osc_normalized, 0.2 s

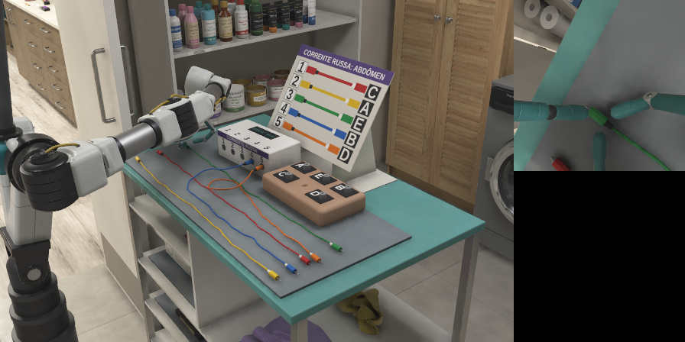R 645 331 13, -1 42 -91, 1 -91 -42, 29, tips 0 -21 168, 18 11 168, -18 11 168. Base. Camera -175 -1384 832, 49 75 -44, 83 -56 -4

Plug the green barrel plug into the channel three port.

[-0.016, 0.005, -0.047, 0.004, 0.002, 0.011, 0.66, 0.000, 0.000, 0.000, 0.000, 0.000, 0.000, 0.000, 0.000, 0.000, 0.000, 0.000, 0.000]
